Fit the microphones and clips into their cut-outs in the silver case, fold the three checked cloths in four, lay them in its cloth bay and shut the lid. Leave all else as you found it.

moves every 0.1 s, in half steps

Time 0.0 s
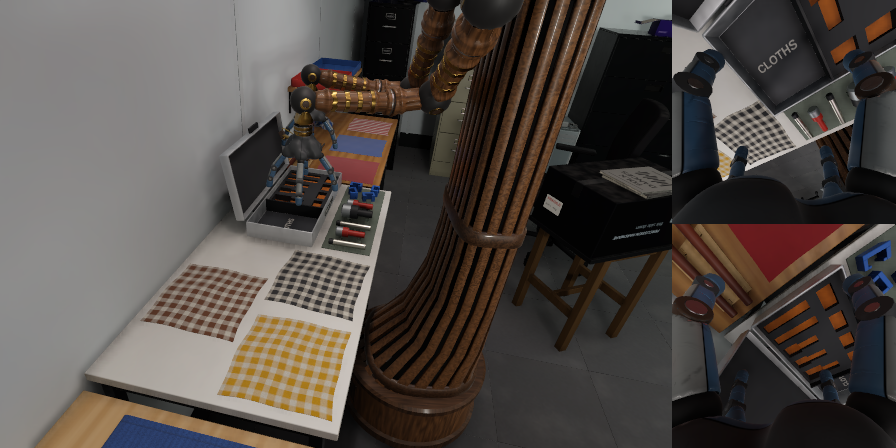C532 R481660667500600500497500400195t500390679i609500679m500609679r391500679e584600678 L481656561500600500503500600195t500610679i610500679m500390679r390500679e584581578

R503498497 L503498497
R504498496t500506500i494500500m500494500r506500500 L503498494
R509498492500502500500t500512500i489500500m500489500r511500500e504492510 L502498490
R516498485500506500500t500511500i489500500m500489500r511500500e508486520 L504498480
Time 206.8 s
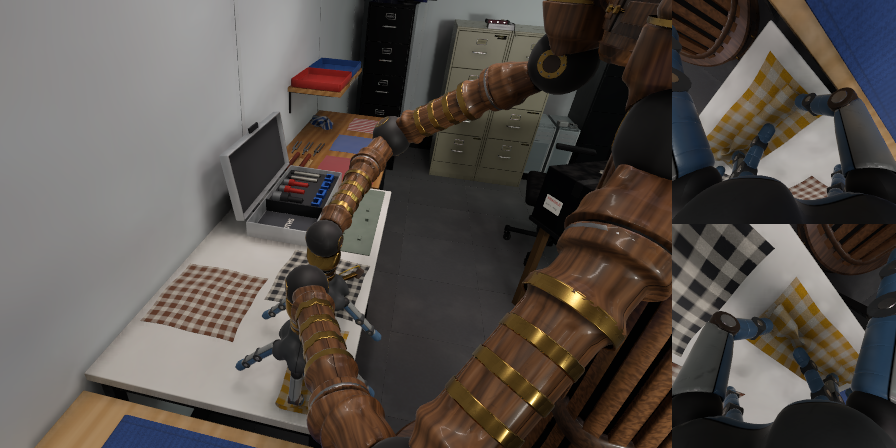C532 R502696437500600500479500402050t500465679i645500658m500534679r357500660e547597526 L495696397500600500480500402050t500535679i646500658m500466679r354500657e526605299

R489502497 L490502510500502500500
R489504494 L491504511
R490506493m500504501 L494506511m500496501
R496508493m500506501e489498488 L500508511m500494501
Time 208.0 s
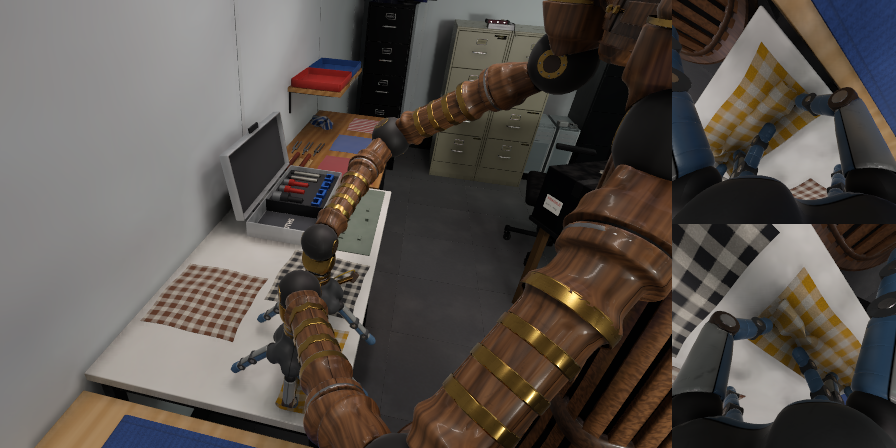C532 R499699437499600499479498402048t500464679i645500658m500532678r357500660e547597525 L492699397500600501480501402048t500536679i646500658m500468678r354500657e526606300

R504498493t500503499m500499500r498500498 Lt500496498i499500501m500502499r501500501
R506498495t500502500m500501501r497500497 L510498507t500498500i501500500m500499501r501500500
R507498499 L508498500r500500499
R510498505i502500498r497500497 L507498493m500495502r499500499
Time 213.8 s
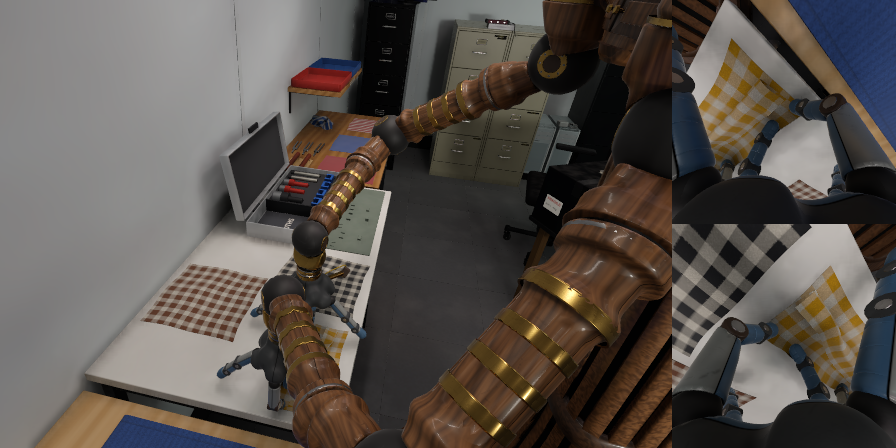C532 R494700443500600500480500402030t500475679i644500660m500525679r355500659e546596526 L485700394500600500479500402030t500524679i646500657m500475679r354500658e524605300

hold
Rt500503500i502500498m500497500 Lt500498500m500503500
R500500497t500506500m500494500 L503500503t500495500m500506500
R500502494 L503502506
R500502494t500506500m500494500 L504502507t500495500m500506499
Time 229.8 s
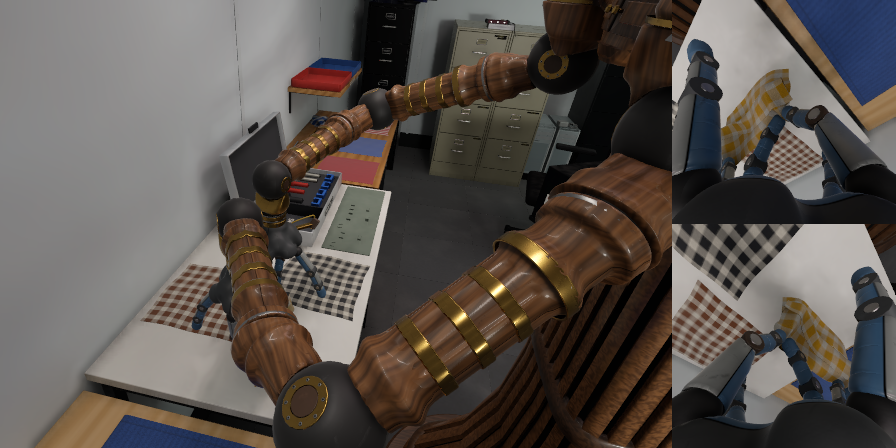C532 R473666445500600500479500402000t500491680i618500676m500509680r384500677e535578528 L464666404500600499479499402000t500509679i623500675m500490679r384500677e507591309

hold
hold
hold
hold
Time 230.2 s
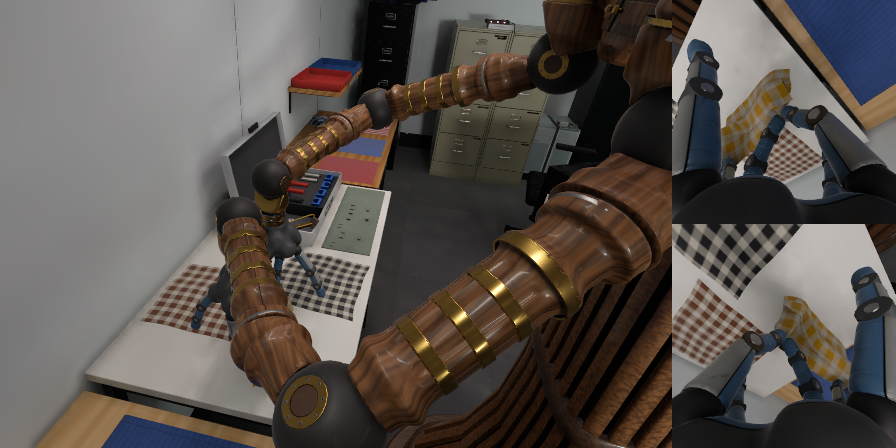C532 R473666445500600500479500402000t500491680i618500676m500509680r384500677e535578528 L464666403500600499479499402000t500509679i623500675m500490679r384500677e507590309

hold
hold
hold
hold
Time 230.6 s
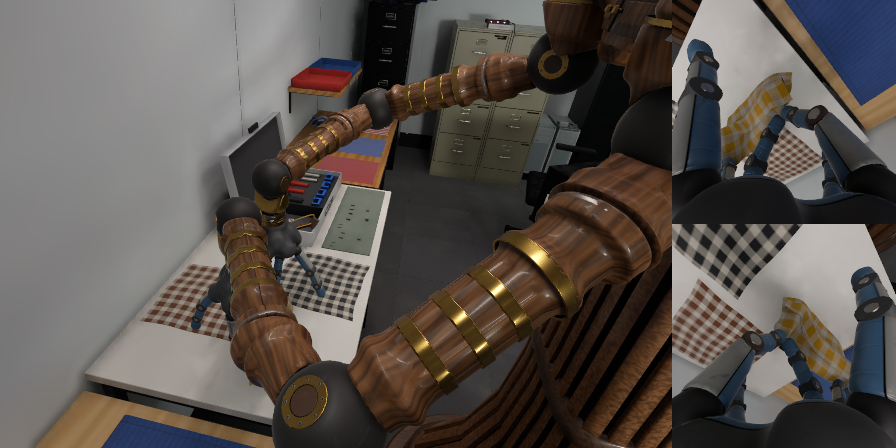C532 R473666445500600500479500402000t500491680i618500676m500509680r384500677e535578528 L464666403500600499479499402000t500509679i623500675m500490679r384500677e507590309

hold
hold
hold
hold
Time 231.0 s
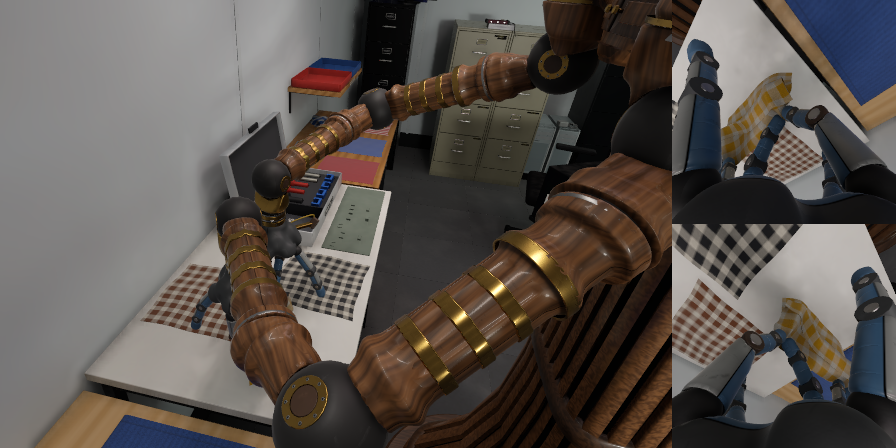C532 R473666445500600500479500402000t500491680i618500676m500509680r384500677e535578528 L464666403500600499479499402000t500509679i623500675m500490679r384500677e507590309

hold
hold
hold
hold
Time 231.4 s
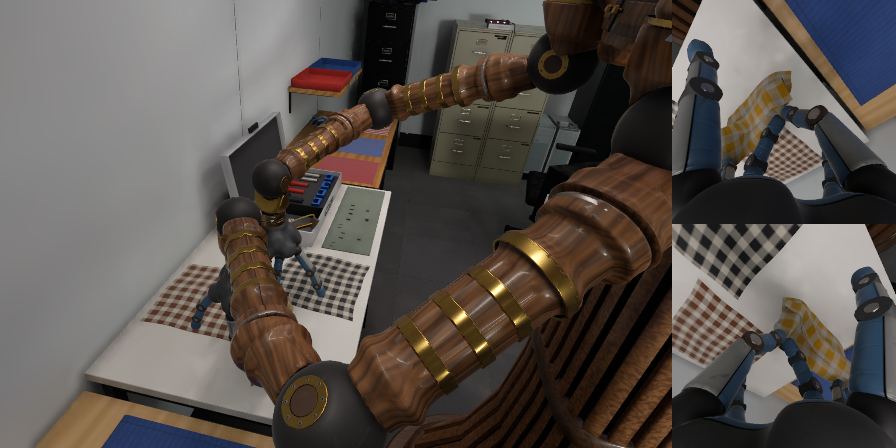C532 R473666445500600500479500402000t500491680i618500676m500509680r384500677e535578528 L464666403500600499479499402000t500509679i623500675m500490679r384500677e507590309

hold
hold
R503506500 L503506500
R504514499 L503514500
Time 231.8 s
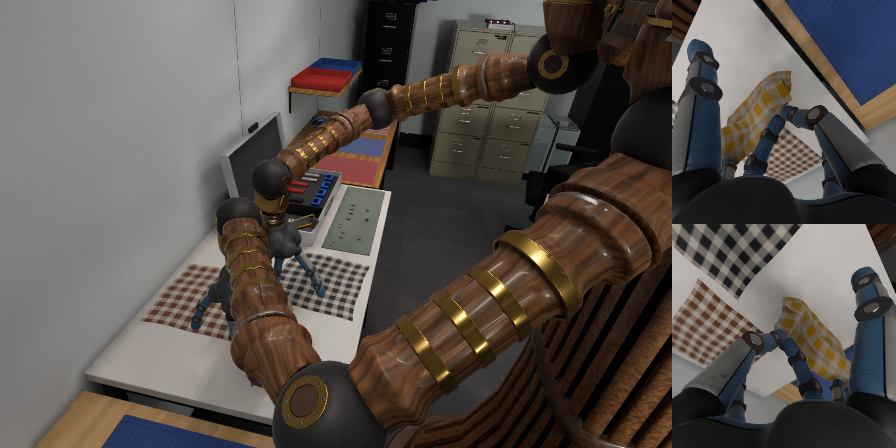C532 R473666445500600500479500402000t500491680i618500676m500509680r384500677e535579528 L464667403500600499479499402000t500509679i623500675m500490679r384500677e508591309

R507524499e499508493 L506524500
R510534499e502512493 L508534500
R518544499e507520493 L517544498
R527548497 L526548495
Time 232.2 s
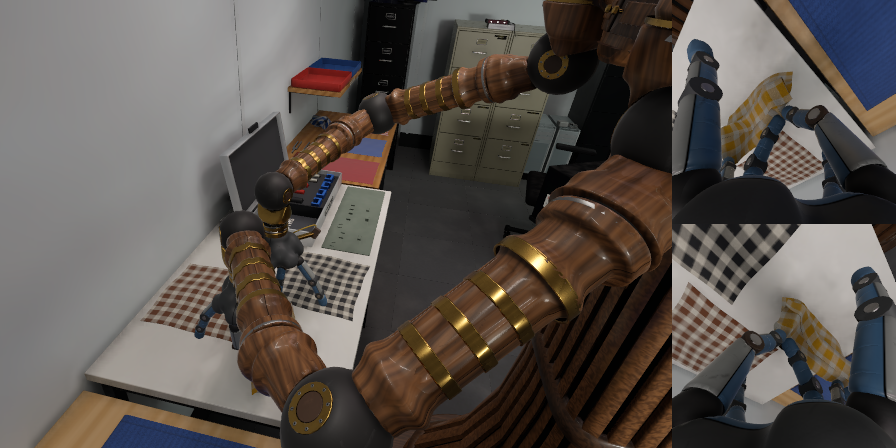C532 R475674445500600499479500402000t500491680i618500676m500509680r384500677e536582527 L466675403500600499479499402000t500509679i623500675m500490679r384500677e510594309

R534546496 L534546496
R540544493 L540542493
R543540493 L544538492
R546538490 L546536490
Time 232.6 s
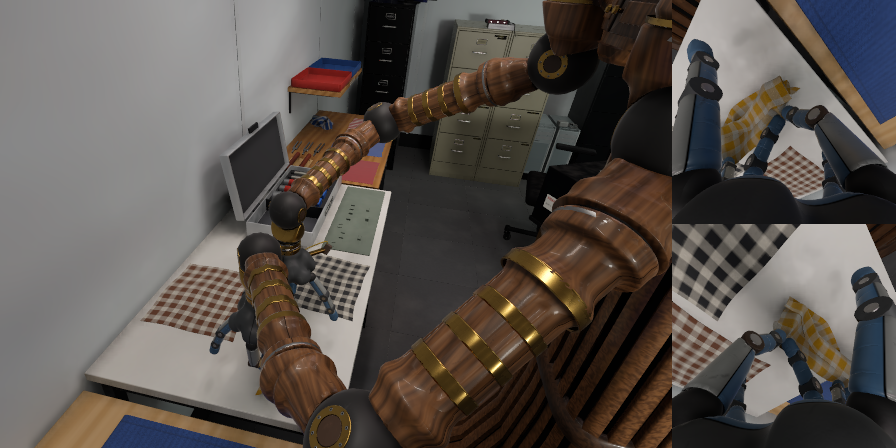C532 R483684443500600499479499402000t500491680i618500676m500509680r384500677e540588527 L474684402500600499479499402000t500509679i623500675m500490679r384500677e515600307

R548530490 L550530492
R554524491 L554524491e522512485
R558516489 L556514489e520510481
R560508488e514510506 L558508489e522510482
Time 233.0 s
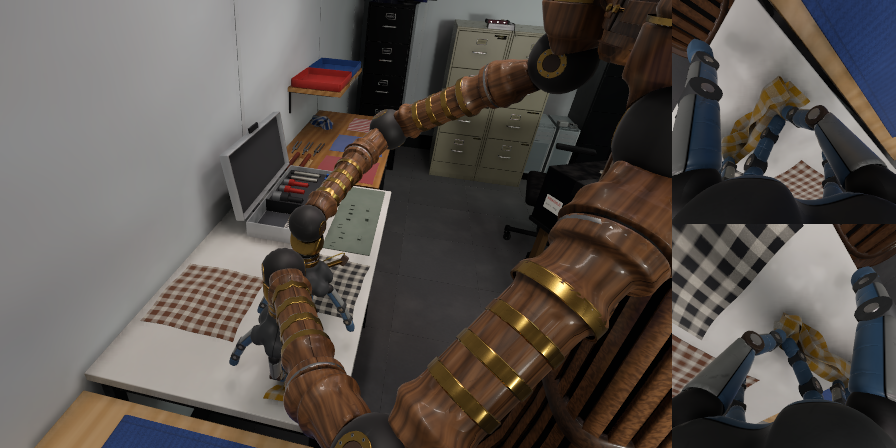C532 R494690441500600499479499402000t500491680i618500676m500509680r384500677e545593528 L485690400499600500479500402000t500509679i623500675m500490679r384500677e521603303

R560504488e512508508 L560504488e523510481
R558502489 L558502486e520508481
R551502490 L550502489
R543500493 L541500492
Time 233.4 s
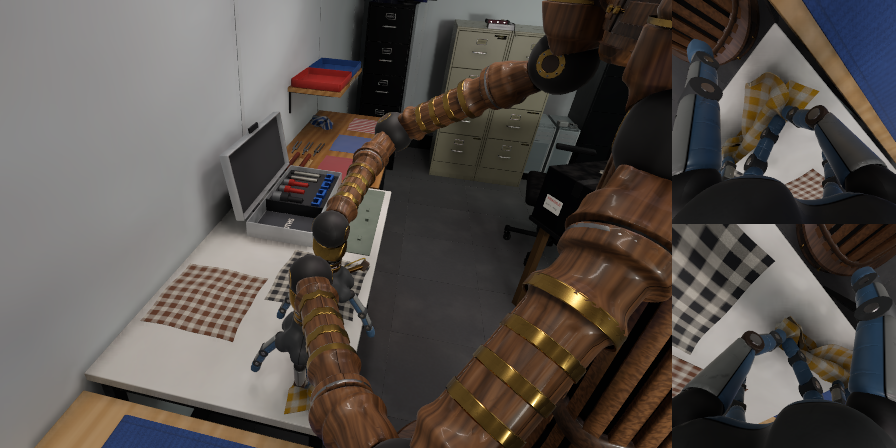C532 R506691438499600499479499402000t500491680i618500676m500509680r384500677e549595530 L498691397499600500479499402000t500509679i623500675m500490679r384500677e526605298

R530500494 L531500495
R521500497 L521500497
hold
R504500499
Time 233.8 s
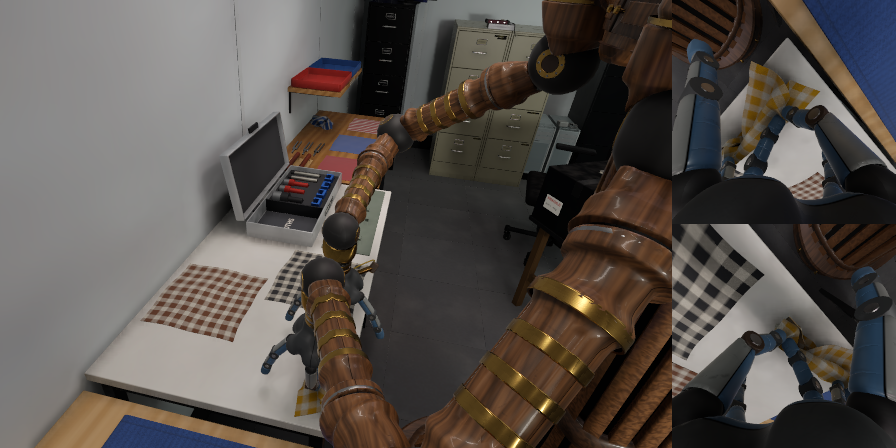C532 R511691437500600499479499402000t500491680i618500676m500509680r384500677e550596531 L502691396500600499479499402000t500509679i623500675m500490679r384500677e528606296

hold
hold
hold
R501484501 L500486500
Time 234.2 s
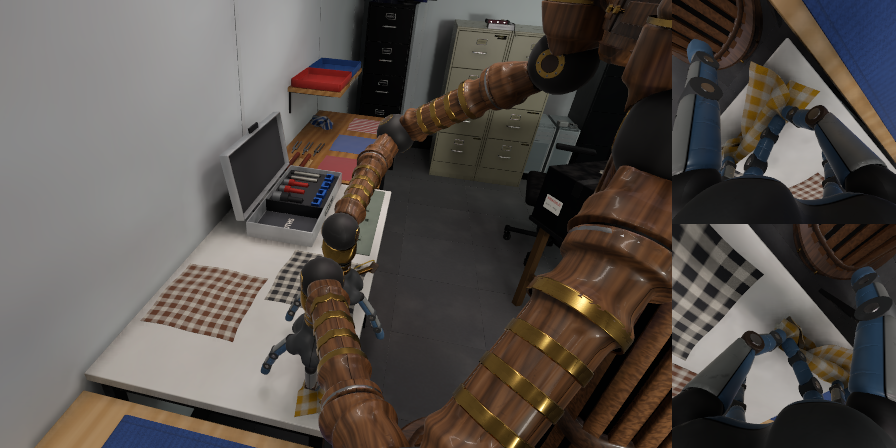C532 R511691437500600500479500402000t500491680i618500676m500509680r384500677e550596531 L502691396500600499479499402000t500509679i623500675m500490679r384500677e528606297

R497468503 L499468501
R494448503 L496446501
R491430503 L493430501
R490422504e480462511 L490424501
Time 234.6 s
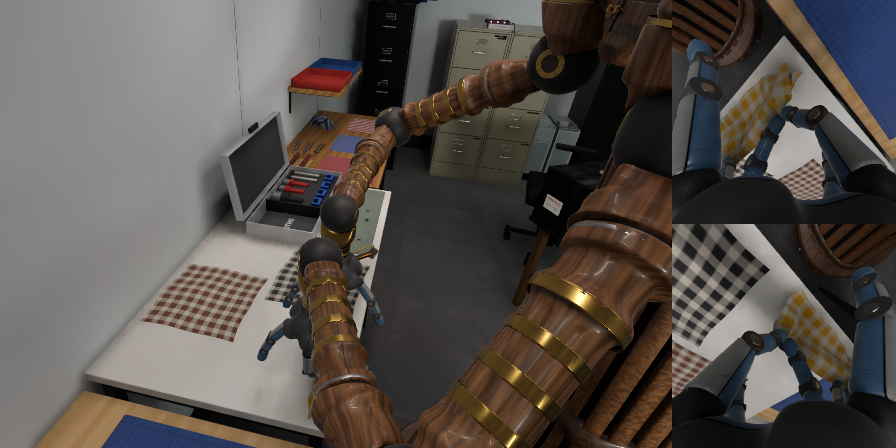C532 R509680438500600499479499402000t500491680i618500676m500509680r384500677e549592533 L501680396500600500479499402000t500509679i623500675m500490679r384500677e526603295

R490426504 L490426501
R493442504 L493442501
R496462501 L499462501
R499480501 L500480500
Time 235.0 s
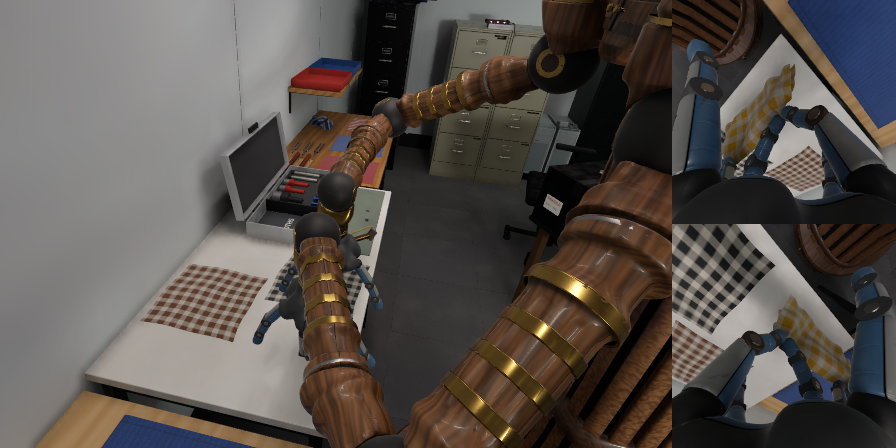C532 R507667438500600499479499402000t500491680i618500676m500509680r384500677e546586535 L499667396500600500479500402000t500509679i623500675m500490679r384500677e522599295

hold
hold
hold
hold
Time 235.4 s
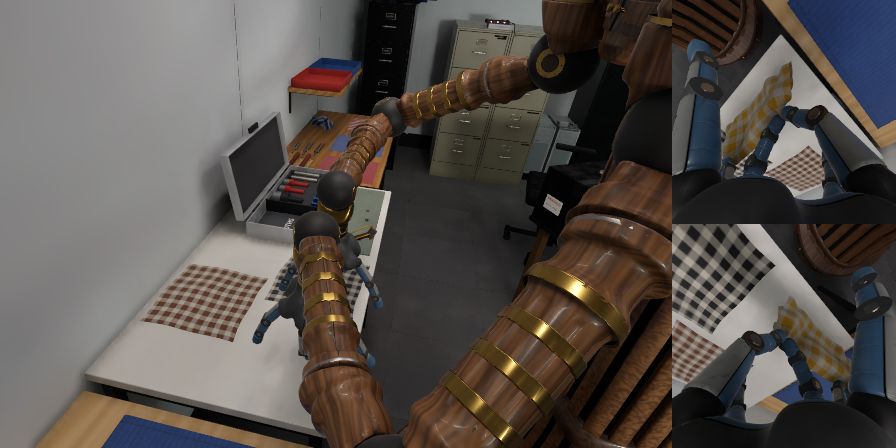C532 R507667438500600499479499402000t500491680i618500676m500509680r384500677e545586535 L499667396500600499479499402000t500509679i623500675m500490679r384500677e522598295

L501498501
hold
hold
hold
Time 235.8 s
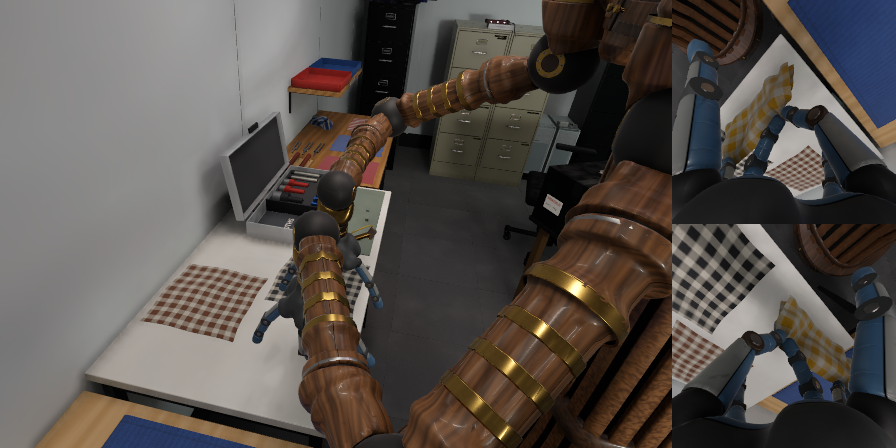C532 R507667438500600499479499402000t500491680i618500676m500509680r384500677e545586535 L498667396500600499479499402000t500509679i623500675m500490679r384500677e522598295

hold
hold
hold
hold
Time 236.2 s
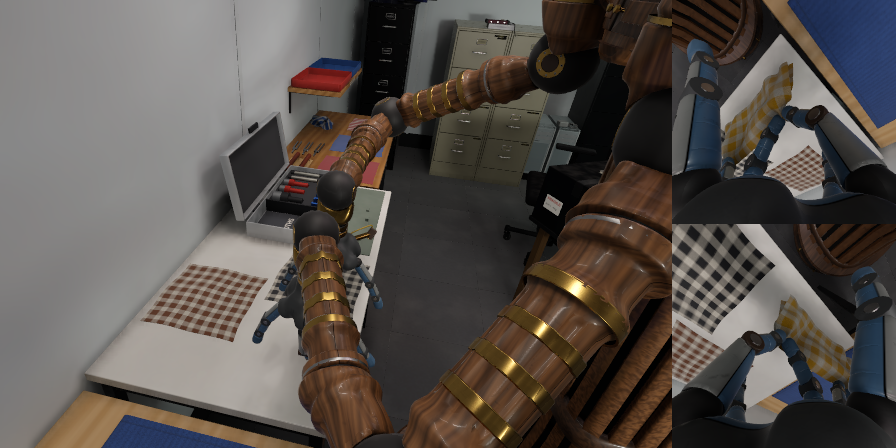C532 R507667438500600499479499402000t500491680i618500676m500509680r384500677e545586535 L498667396500600499479499402000t500509679i623500675m500490679r384500677e522598295

hold
hold
hold
hold
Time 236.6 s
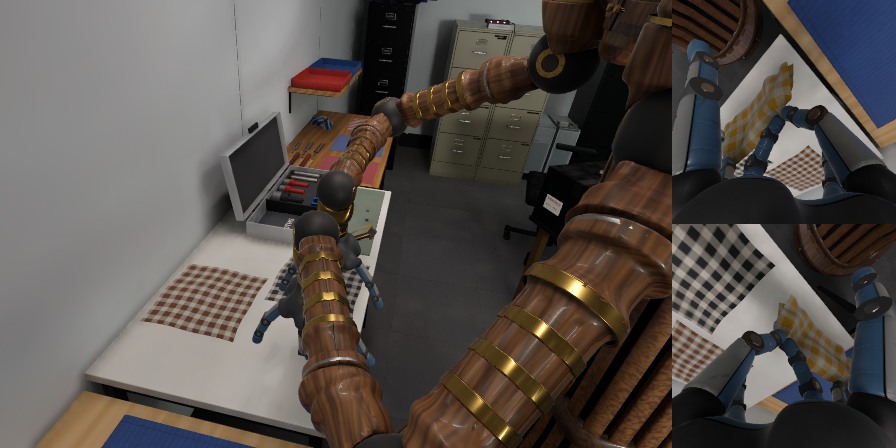C532 R507667438500600499479499402000t500491680i618500676m500509680r384500677e545586535 L498667396500600499479499402000t500509679i623500675m500490679r384500677e522598295

hold
R500506500 L500506500
R499514501 L497514500
R494524503 L493524501
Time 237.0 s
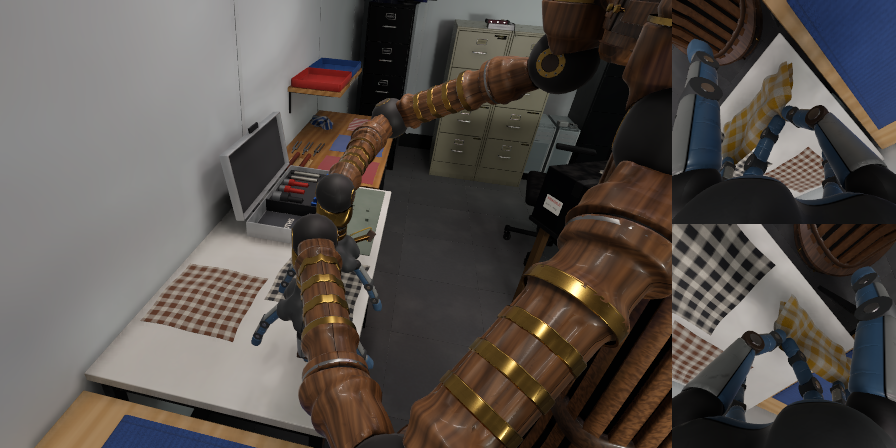C532 R507669438500600500479500402000t500491680i618500676m500509680r384500677e546586534 L498669396500600499479499402000t500509679i623500675m500490679r384500677e522599295

R489534502 L488532505
R479542503 L480540505
R470544506 L471544507
R466542507 L464544509
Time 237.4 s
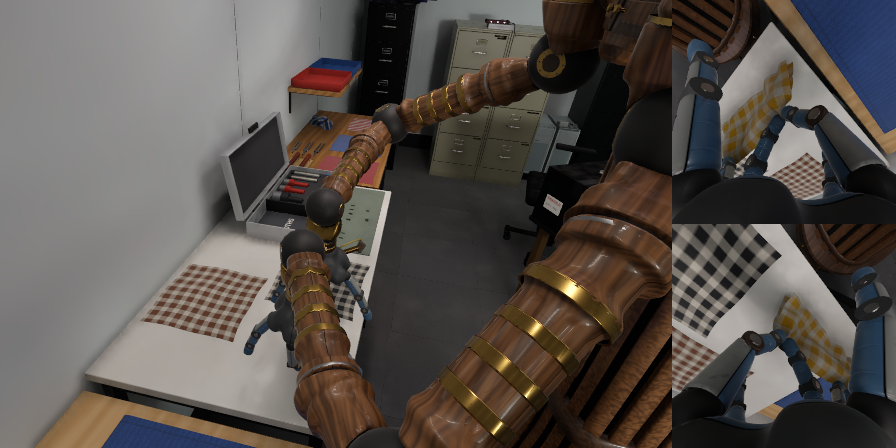C532 R501679439500600500479500402000t500491680i618500676m500509680r384500677e546589532 L492679398500600499479499402000t500509679i623500675m500490679r384500677e522601298

R463540510 L461540509
R460538510e488504484 L461538509
R459538508 L461538509
R459538508 L459536508
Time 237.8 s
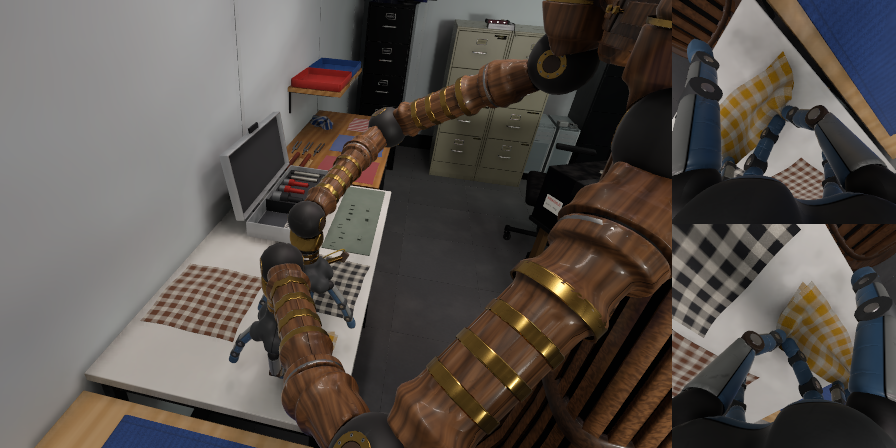C532 R491688441501600500479500402000t500491680i618500676m500509680r384500677e544591528 L483688400501600499479499402000t500509679i623500675m500490679r384500677e520603303

R460536510 L459536508
R460536510 L457536510
R459534508 L459534508
R461528509 L461526509
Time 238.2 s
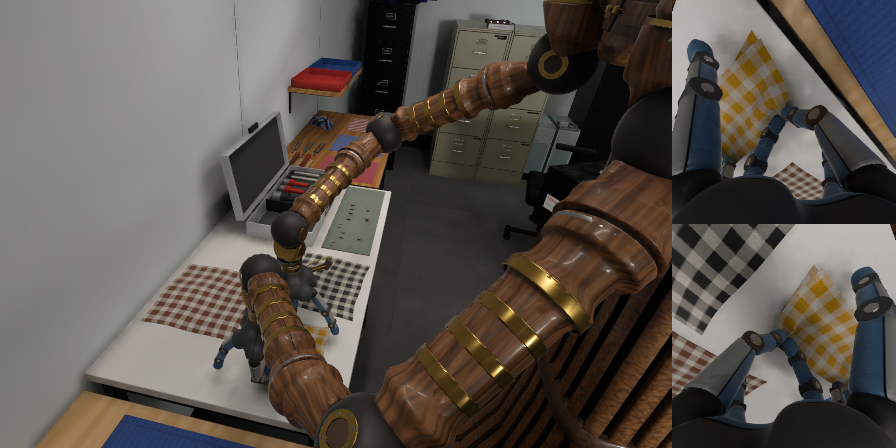C532 R482696443501600500479500402000t500491680i618500676m500509680r384500677e542593523 L473696402501600499479499402000t500509679i623500675m500490679r384500677e517604310

R469520507 L469520507
R477512505 L477512505
R486506502 L484506504
R494502503
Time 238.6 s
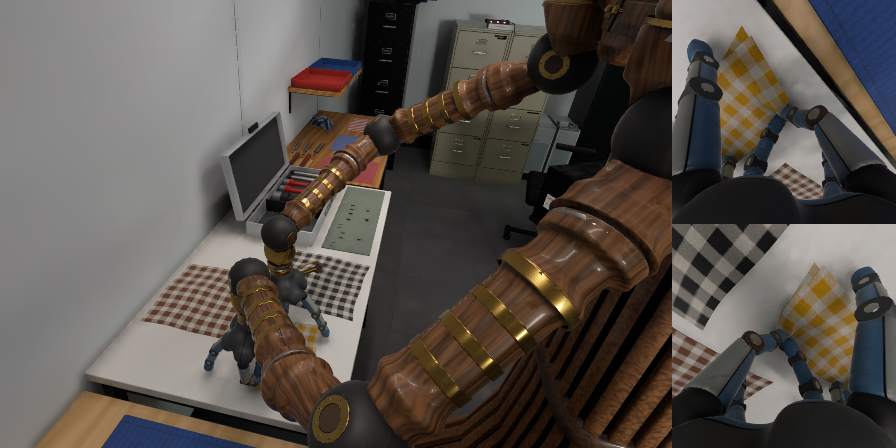C532 R477699444500600499479500402000t500491680i618500676m500509680r384500677e540594520 L468699403500600499479499402000t500509679i623500675m500490679r384500677e516604313

hold
hold
hold
R503498503t500520486i502500499m500472480r497500498 L501500499t500482488i503500498m500526482r497500499
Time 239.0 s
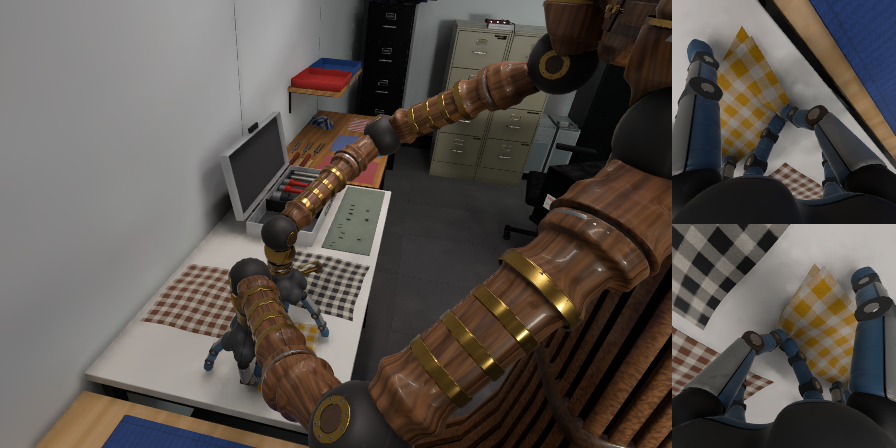C532 R477699444500600499479500402000t500491680i618500676m500509680r384500677e540594520 L468699403500600499479499402000t500509679i623500675m500490679r384500677e516604313

R503500506t500506493i513500492m500489490r486500492 L500500494t500495494i513500491m500510491r486500492
R503500506t500490498i517500490m500508497r480500489e497494500 L500500494t500511499i521500485m500492498r483500491
R504500507t500483501i522500485m500516499r478500486 L500498494t500516501i519500486m500486501r479500487
R504498507t500483501i516500488m500517501r484500489 L502500493t500517502m500484503r482500487
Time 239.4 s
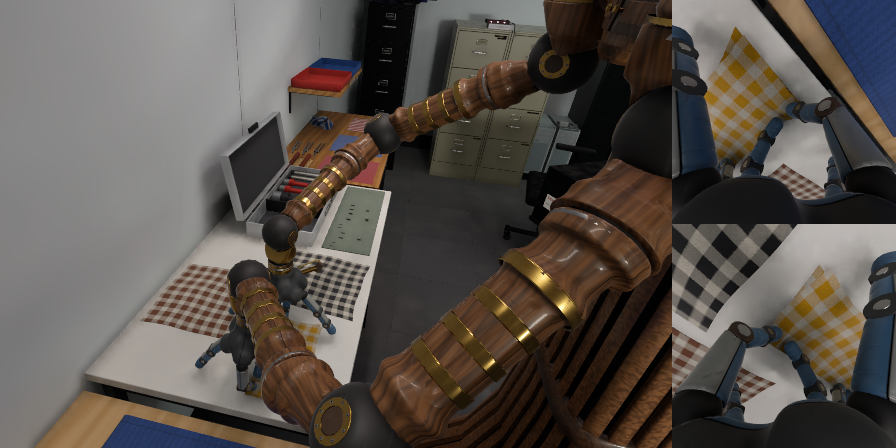C532 R477699446500600500479500402019t500479679i638500664m500518677r362500665e540593521 L467699402500600499479499402020t500521679i639500663m500481677r364500666e516604313

R503498506t500491500i511500491m500512502r493500494 L502500493t500508501i506500495m500489503r488500490
R503498506t500499499m500504501 L502498496i506500495m500496501r493500494
R503500506r495500496 L500498494t500499500
R503500506 L500500494m500501500
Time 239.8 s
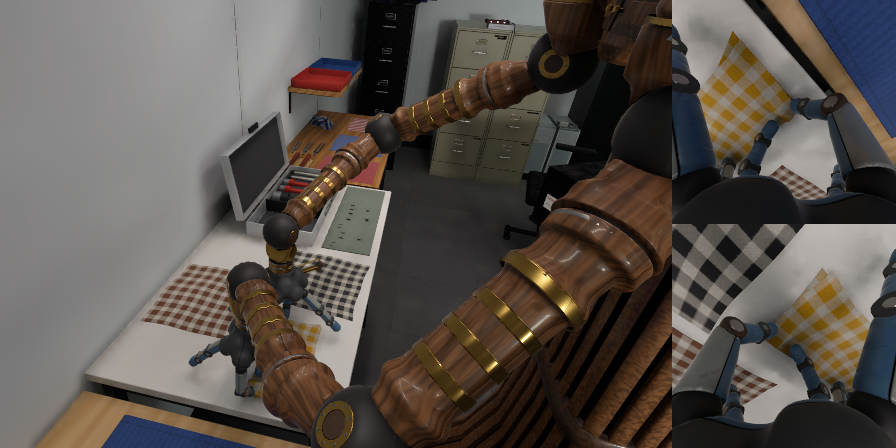C532 R477700447500600500479500402031t500475679i646500658m500525679r359500662e541593522 L467699400500600499479499402031t500525679i646500658m500474679r354500658e516604312

R503500506 L500500494t500499500e494494500
Rr495500496
hold
hold
